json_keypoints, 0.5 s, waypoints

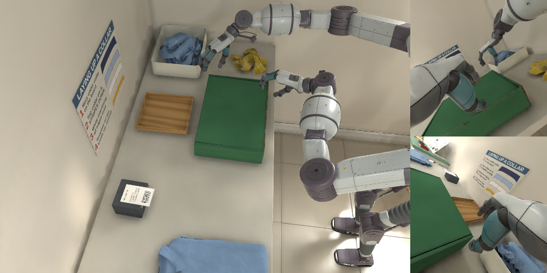R 919 -403 150, 26 23 -94, 69 63 34, 80, tips 21 7 153, 30 108 155, 6 108 154. L 643 -272 162, 51 -16 -84, -83 16 -54, 56, tips 21 -20 153, 30 -96 155, 6 -96 155. Base. Camera 787 871 1290, 8 -60 -80, -99 -13 0
{"right": {"points": [887.8, -430.5, 262.3, 883.8, -434.8, 132.4, 953.3, -371.2, 166.9], "thumb": [21.2, 7.5, 152.9], "index": [30.2, 108.1, 154.6], "middle": [5.5, 108.3, 154.4]}, "left": {"points": [581.2, -252.1, 262.8, 611.5, -265.9, 141.4, 674.4, -277.9, 182.2], "thumb": [21.4, -19.6, 153.1], "index": [29.7, -95.9, 154.5], "middle": [5.7, -95.8, 154.5]}, "base": [0.0, 0.0, 0.000]}

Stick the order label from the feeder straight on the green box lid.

{"right": {"points": [889.2, -431.8, 266.4, 885.2, -435.9, 136.4, 954.7, -372.3, 171.1], "thumb": [21.3, 7.5, 153.0], "index": [29.8, 108.1, 154.6], "middle": [5.6, 108.7, 154.4]}, "left": {"points": [583.3, -252.4, 269.6, 611.3, -265.7, 147.6, 675.1, -277.9, 187.3], "thumb": [20.9, -19.5, 153.4], "index": [29.4, -95.9, 154.5], "middle": [5.8, -96.5, 154.6]}, "base": [-0.1, 0.0, 0.000]}
